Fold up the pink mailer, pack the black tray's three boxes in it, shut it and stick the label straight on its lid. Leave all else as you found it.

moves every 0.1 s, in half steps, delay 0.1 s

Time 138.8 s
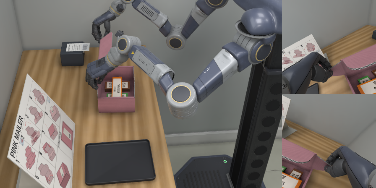C537 R453719641496597477400498507000t515539624i521553625m504554625r487550622l473553610e541720649 L456719560495597523599502514000t515458624i521446625m504445626r487450622l473449609e530685488

R518498496495534489500t502519492m500493496 L519498503506466489500
R517498495495536489500m500492496r500499500 L518498505506464489500
R516498493494536487500m500491496 L518500507506466489500e483494527
R518500492494534487500t504518493i498490496 L518500507508466488500e483494527
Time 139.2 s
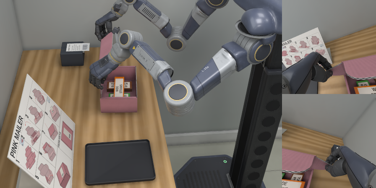C537 R457719641498597474406507534000t514540623i522552624m504555625r487549622l473550609e541720646 L459719561497597525592493539000t514458623i521446625m505444626r487450622l473449609e527686493

R518500492493534490500 L519500509509464490500e487502525
R519500489490536493500 L520502511510464493500t504482493m500509496e490508526
R520502487489536494500 L520502515511466495500e493510525
R520502487489534494500 L520502515513466494500e494510527
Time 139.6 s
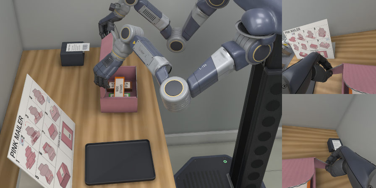C537 R461719639495595469419515557000t513540624i520552625m503554625r487548622l473550609e541721644 L463719563494595531577485562000t514459624i520446625m504444625r487450622l473449609e525687498

R520504485489534494500 L521504517513464494500e494512527
R519506483489536494500 L519506518511464495500
R519506483487536495500 L519506518512466497500
R517506484486534498500 L518508516515466500500
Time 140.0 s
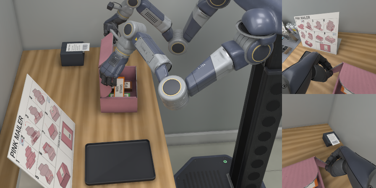C537 R465720637489592463438523575000t514539624i520552625m503553625r487548622l473550609e542722640 L467720566487592537557477579000t515459624i520446625m504445625r487450622l473449609e524689503

R516508482485532500500t505520492i500491496 L516508517516466502500
R518510481484532503500 L517510519517466503500
R518510481482534504500 L519512518518468505500
R518512481483534505500 L519512518517468508500t503480491m500506498e510522513
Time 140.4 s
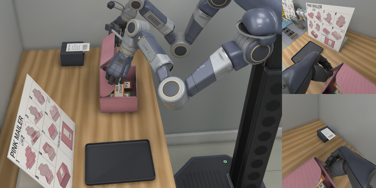C537 R468721633477587457459531585000t515538624i521552624m503553625r487548622l473550609e545725637 L470721569474587543536468587000t515460624i520447625m504446624r487450622l473449609e526695507

R519514483482530508500 L519514518517468510500
R522516486481528513500 L521518517517472514500
R526522484482526519500 L525522517515476520500
R528528485485522524500t504523490i499493497m501493497 L529528516513478525500
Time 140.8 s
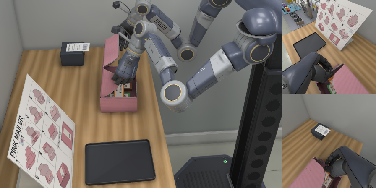C537 R471723630460580454473538589000t515537625i521551624m503553624r487548622l473550609e556729633 L473723572458579544522462590000t515462624i520447625m504445625r487450622l473449609e530701509

R529532492489512529500 L531534510509486531500
R531536495493504534500 L531536506506496534500t503478491i500508497e561562490
R530538498495500537500 L529540502503502536500e580572493
R528540499497498538500 L527542501501502537500e593572494
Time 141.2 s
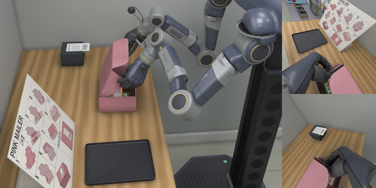C537 R478730629437562454470536589001t515537624i520552624m504554625r487548622l473550609e584732631 L480730574434562543525464590001t515462624i521447624m504444625r487450622l473449609e542714508

R524540500499496538500 L524542500499504538500e603566496
R522538501500494535500 L522540501498506536500e603556496
R515524500499496522500 L514526502499506522500e569532498
hold
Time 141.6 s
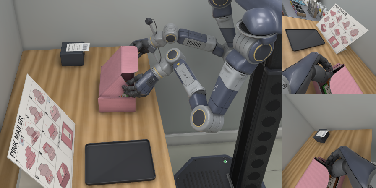C537 R482737630425547453461526588001t515538624i520552624m504554625r487548622l473550609e606727628 L483737573422546543534473590001t515462624i521447625m504444626r487450622l473449609e561725508

R501502497
hold
Rt503517494i500494498m501493497 Lt503480493i499506498
Rt501506498i500498499m500498499 Lt503484495i499504499m500506497
Rt500499500i500501500m500501500r500501500l500501500 Lt503486495i499503499
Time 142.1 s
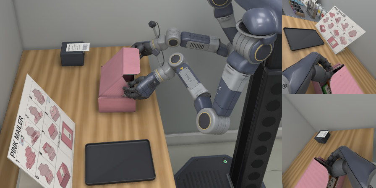C537 R482737630425546453461527588001t515537624i520553625m504554625r487548622l473550609e607727628 L483737573422546543535474590001t515462625i521447625m504444626r487450622l473449609e561725508

Rt500498500i500502500m500502500r500503500l500503500 Lt502488496i500502499m500506497
Rt500497500i500503500m500504500r500504500l500504500 Lt502490496m500505497
Rt500496500i500504500m500505500r500505500l500505500 Lt502491497i500501499
Rt500495500i500509500m500508500r500514500l499512500 Li500501500m500505498
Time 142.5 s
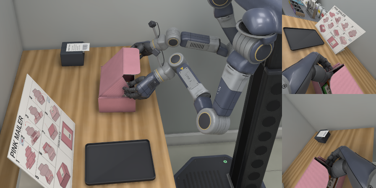C537 R481737629425546452460527588011t515533624i520557624m504559625r487554622l473556609e607727628 L483737573422546544535473590002t515462624i521446624m504444625r487450622l473449609e562725508

Ri500509501l500507500 Lt502492498
Ri500508501r500508500l500508500 Li500501500
Ri500502501
R506496504i500499500 Lt501492498
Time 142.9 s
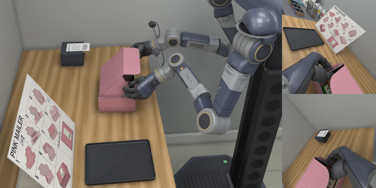C537 R482737629425546452460527588020t515530624i520565626m504564625r487564622l473565609e607727628 L483737574423546544535473590003t515462625i521446625m504444625r487450622l473449609e562725508

R523486518
R542474532502498499500 Li500501500
R543462529507486495500 Lt501492498
R536456521511474491500
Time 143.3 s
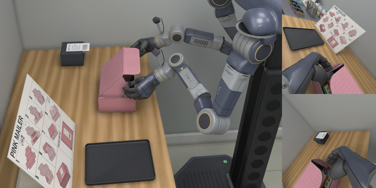C537 R489732634428548450457526586019t515530624i520564625m504564625r487564622l473566609e612725628 L483737574423546544535473590003t515462625i521446625m504444626r487450622l473449609e562725508

R527454512513470490500
R520456506515468489500t500496500i501504500m500504500r500505500l500505500
R512460503515466489500t500487500i501513500m500513500r500513500l500512500
R504462500514468487500t500480500i500520500m500518500r500520500l499520500
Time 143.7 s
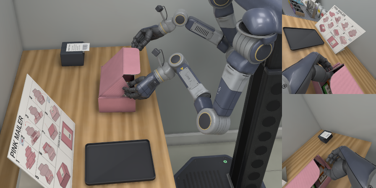C537 R494723636446560440439522576029t515525624i521569625m504569625r487570622l473572610e603729629 L483737574423546544535473590003t515463625i521446625m504444625r487450622l473449609e562725508

R499462492514468487500t500479500i500520500m500517501r501516500l500520499
R494462485515468489500m500513500r500513500
R488464479514468487500
R484466474516468486500
